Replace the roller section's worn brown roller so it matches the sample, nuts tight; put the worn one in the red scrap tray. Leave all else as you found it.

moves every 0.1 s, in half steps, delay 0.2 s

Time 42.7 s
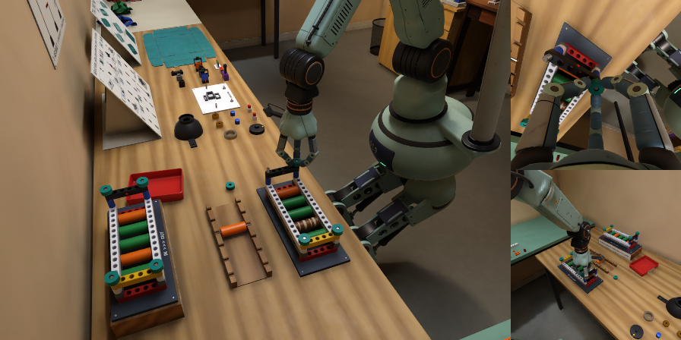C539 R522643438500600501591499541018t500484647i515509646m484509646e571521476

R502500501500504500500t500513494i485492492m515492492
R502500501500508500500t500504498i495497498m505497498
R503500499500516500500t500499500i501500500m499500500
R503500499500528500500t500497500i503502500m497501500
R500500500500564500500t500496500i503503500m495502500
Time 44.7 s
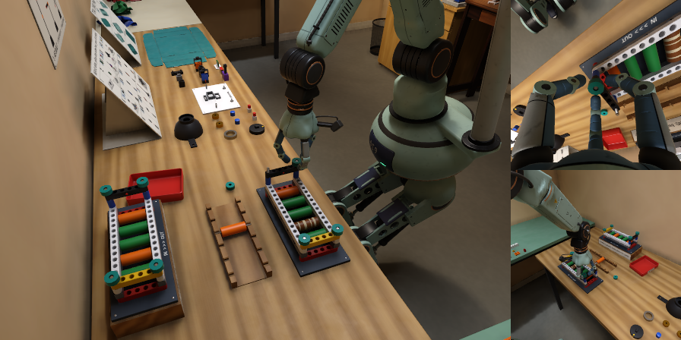C539 R523643438500600501423501436034t500475646i522512646m478512647e571520476

R499500502500616500500
R500500500500614500500
R501500498500614500500
R500500500499614502500
R500500500499616502500
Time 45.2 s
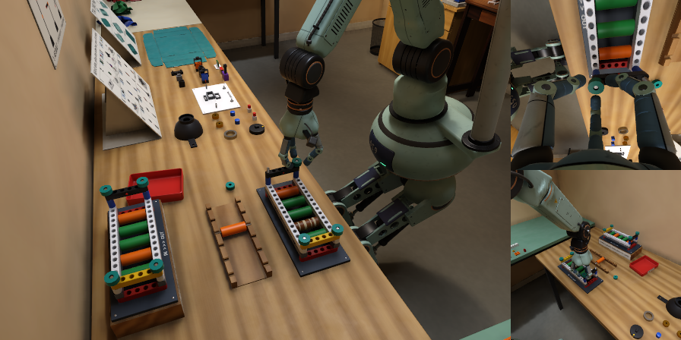C539 R523643438501600501407500538034t500475646i522512646m478512647e571521476

R500500500500614500500
R500500500500614500500
R500500500500616500500
R500500500500616500500
R500500500500606500500
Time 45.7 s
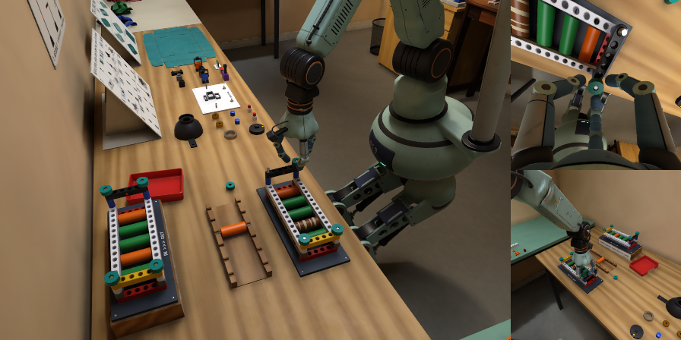C539 R523643438500600501490499599034t500475646i522512646m478512647e571520476

R500500500500566500500
R500500500500522500500
hold
hold
R500500500500496500500t500505500i496498500m505497499
